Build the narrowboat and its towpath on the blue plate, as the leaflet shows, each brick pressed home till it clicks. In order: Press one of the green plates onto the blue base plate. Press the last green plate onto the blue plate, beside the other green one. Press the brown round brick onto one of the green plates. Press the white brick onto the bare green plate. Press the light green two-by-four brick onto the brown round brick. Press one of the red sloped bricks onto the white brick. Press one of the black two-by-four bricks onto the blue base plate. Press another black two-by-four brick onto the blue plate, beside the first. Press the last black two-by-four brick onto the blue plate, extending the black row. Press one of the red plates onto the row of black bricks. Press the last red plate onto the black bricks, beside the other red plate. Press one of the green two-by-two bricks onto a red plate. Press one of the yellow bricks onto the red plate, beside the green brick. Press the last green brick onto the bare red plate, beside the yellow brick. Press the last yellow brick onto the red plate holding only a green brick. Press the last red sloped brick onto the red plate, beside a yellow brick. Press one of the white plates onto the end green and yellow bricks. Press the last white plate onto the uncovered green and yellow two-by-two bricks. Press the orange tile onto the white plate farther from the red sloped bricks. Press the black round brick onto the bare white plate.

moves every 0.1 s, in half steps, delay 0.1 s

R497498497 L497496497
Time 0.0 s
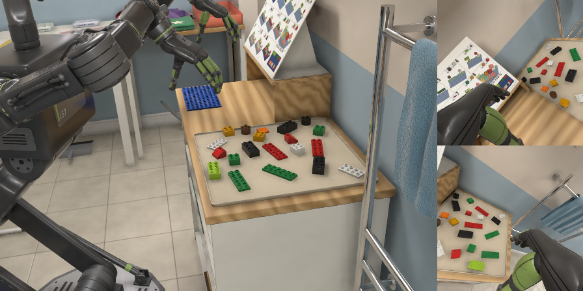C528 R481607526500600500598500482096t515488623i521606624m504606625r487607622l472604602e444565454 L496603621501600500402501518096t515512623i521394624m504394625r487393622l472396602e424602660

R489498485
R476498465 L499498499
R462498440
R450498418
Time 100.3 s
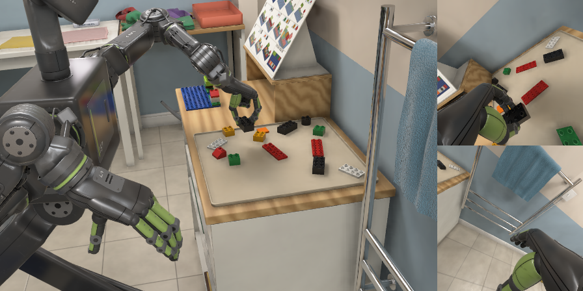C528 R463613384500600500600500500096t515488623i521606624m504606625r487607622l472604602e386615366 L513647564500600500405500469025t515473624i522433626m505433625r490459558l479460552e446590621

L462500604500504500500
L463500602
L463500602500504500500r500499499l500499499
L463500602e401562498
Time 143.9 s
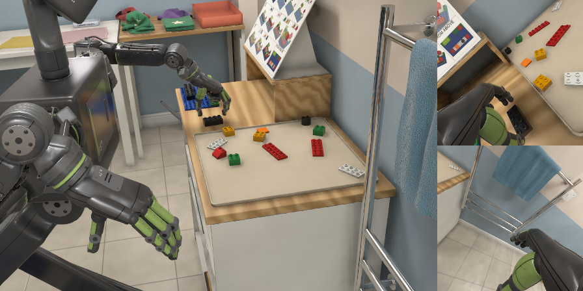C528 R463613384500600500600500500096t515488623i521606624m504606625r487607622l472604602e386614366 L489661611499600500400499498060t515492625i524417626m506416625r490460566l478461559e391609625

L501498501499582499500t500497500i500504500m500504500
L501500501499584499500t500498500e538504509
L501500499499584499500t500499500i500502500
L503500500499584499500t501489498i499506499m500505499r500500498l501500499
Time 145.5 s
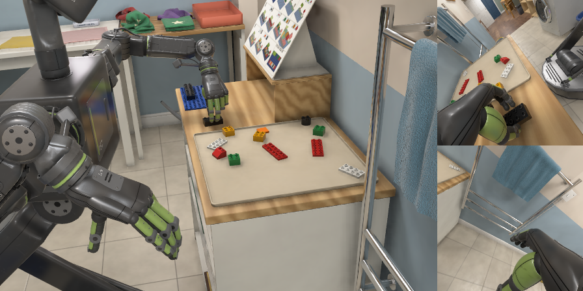C528 R463613385500600500600500500096t515488623i521606624m504606625r487607622l472604602e386614366 L488665612500600500475500597033t515476625i524429625m506428625r490460566l479461560e413605629

Lt500500499i500501500m500504501
Lm500502500
Lt501485496i499507498m500505497r500500499l500500499
Lt503468490i498515496m499512495r500500497l500500497
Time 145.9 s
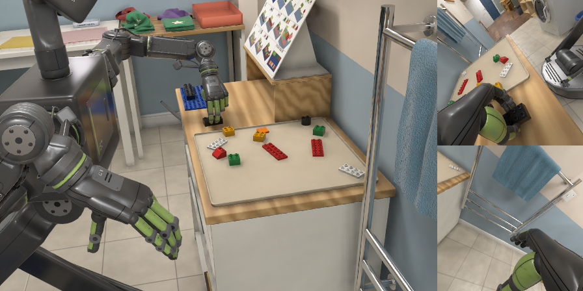C528 R463613385500600500600500500096t515488623i521606624m504606625r487607622l472604602e386614366 L488666611500600500475500597029t515476624i524432625m506432626r490460566l479461560e414605629

Lt505456480i497522492m499519491
Lm499520491r500500497l501499497
Lt505459481r500500497
L501498499i497523492r500500497l501499498
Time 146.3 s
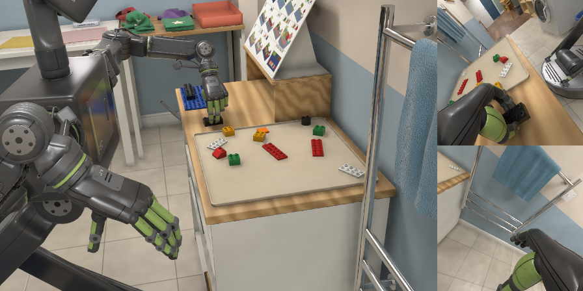C528 R463613385500600500600500500096t515488623i521606624m504606625r487607622l472604602e386614366 L488666612500600500475500597025t515472624i524432625m506432625r490460563l479460557e414605629

L501482499r500500497l500500498
L501460501500498500500
L493446522500480500500r500499497l500500498
L481444547500458500500e445524496
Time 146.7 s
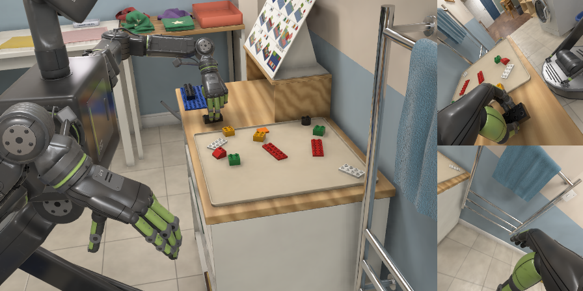C528 R463613385500600500600500500096t515488623i521606624m504606625r487607622l472604602e386614366 L488663612500600500475500597025t515472624i523432625m506432625r490460559l479460554e413605629

L471460567500434500500e424532491
L467482576499416501500r499499498l500499498e416532485
L466494579499408501500e413524479
L467500576501406501500e422518476
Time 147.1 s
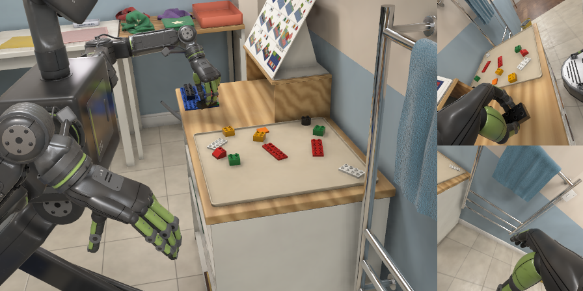C528 R463613385500600500600500500096t515488623i521606624m504606625r487607622l472604602e386614366 L482654625500600499435501576025t515472624i523432625m506432625r490459557l479459552e398611627

L468500575501406501500r500498499e428514474
L468500578500408500500e436504474
L466510579500418500500e450502478
L467522576500432500500
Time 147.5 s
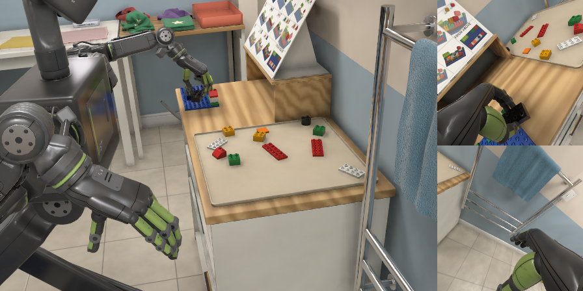C528 R463613385500600500600500500096t515488623i521606624m504606625r487607622l472604602e386614366 L474654644501600499400501508025t515472624i523432625m506432625r490457555l478459551e380613620

L478532553500458500500
L489534526
L498524507
L501510501
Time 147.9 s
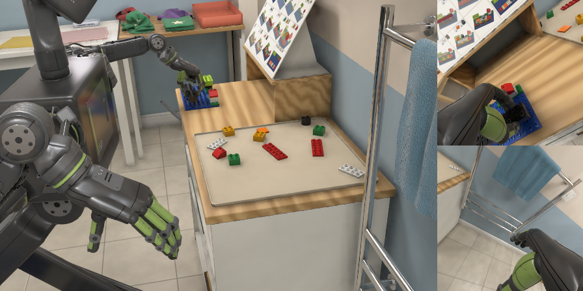C528 R463613385500600500600500500096t515488623i521606624m504606625r487607622l472604602e386614366 L469660653501600499401501483025t515472624i523432625m506432625r490457555l478459551e378614619

hold
hold
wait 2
L503498497
hold
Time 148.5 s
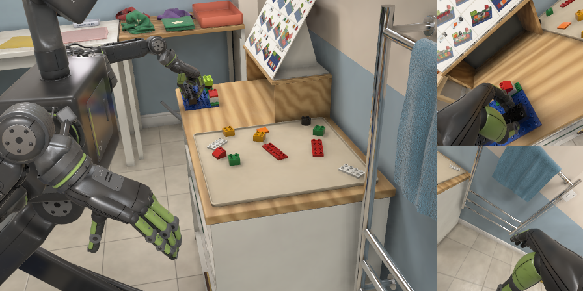C528 R463613385500600500600500500096t515488623i521606624m504606625r487607622l472604602e386614366 L469662654501600499401501483025t515472624i523432625m506432625r490457555l478459551e378614619

hold
L500504503501502499500
L498510507503506497500
L500514508
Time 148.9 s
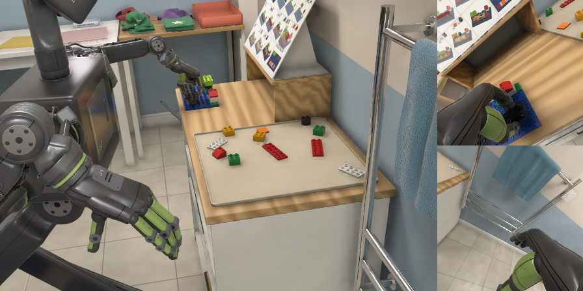C528 R463613385500600500600500500096t515488623i521606624m504606625r487607622l472604602e386614366 L469662654502600499401502484025t515472624i523432625m506432625r490457555l478459551e378614619

L504512504
L507506502
L506504500
L500504500
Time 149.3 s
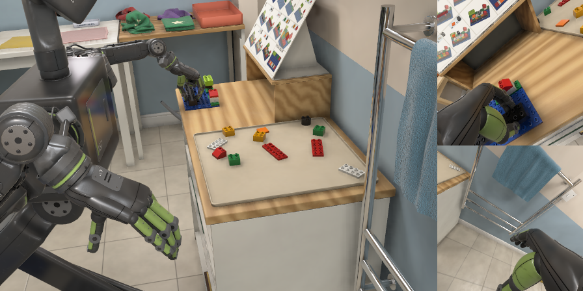C528 R463613384500600500600500500096t515488623i521606624m504606625r487607622l472604602e386614366 L469664655503600500401503486025t515472624i523432625m506432625r490457555l478459551e378615619

L497506500
hold
L499506501
L503506503
L504508502
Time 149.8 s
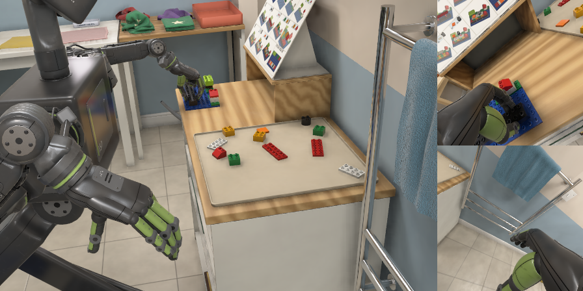C528 R463613384500600500600500500096t515488623i521606624m504606625r487607622l472604602e386614366 L469664655503600500401503486025t515472624i523432625m506432625r490457555l478459551e378615619

L501516501
L500524500
L499532501
L499538501
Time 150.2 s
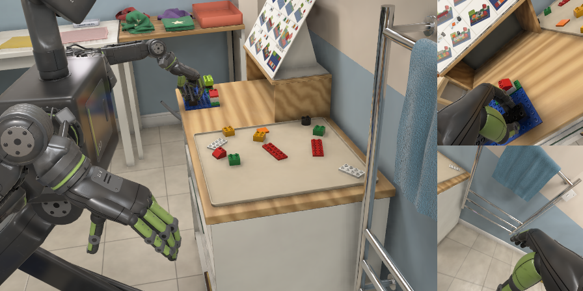C528 R463613384500600500600500500096t515488623i521606624m504606625r487607622l472604602e386614366 L469664655503600501401504486025t515472624i523433625m506432624r490457555l478459551e378615619

L499536501
L499530501
L499514501
L497502503e494502497
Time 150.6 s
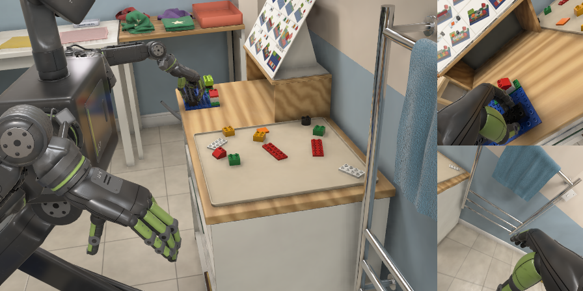C528 R463613384500600500600500500096t515488623i521606624m504606625r487607622l472604602e387614366 L470666655504600501401504486025t515473624i523433625m506433623r490457555l478459551e378615619

L499500501e493506495
hold
hold
hold
